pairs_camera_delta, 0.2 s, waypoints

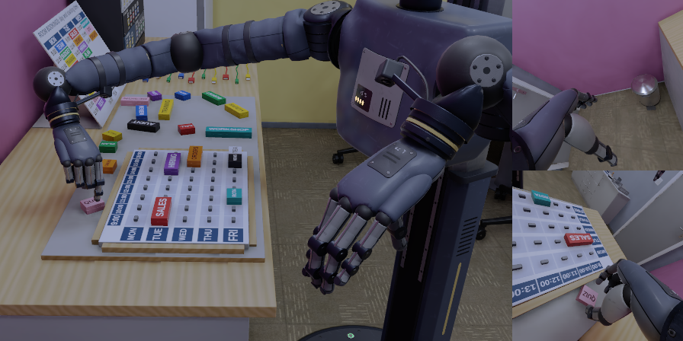R -338 38 1161, -3 89 46, 61 38 -69, 27, tips 15 17 124, 15 76 125, 7 43 74, -10 40 66, -22 39 60. L 111 91 616, -3 89 46, 88 -20 44, 96, tips 15 12 123, 21 -106 124, 4 -106 125, -13 -107 122, -28 -104 102. Base. Camera 638, 3 -89 -46

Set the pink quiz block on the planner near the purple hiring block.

R: position x=-1 y=+15 z=+8 rotation rx=+0.0 ry=-0.1 rz=+0.0 grip=+1 thumb thumb_x=+0 thumb_y=+0 thumb_z=+0 index index_x=+0 index_y=+0 index_z=+0 middle middle_x=+0 middle_y=+0 middle_z=+0 ring ring_x=+0 ring_y=+0 ring_z=+0 little little_x=+0 little_y=+1 little_z=-1 | L: position x=+0 y=+0 z=+0 | base forward=+0 left=+0 turn_left=+0.0
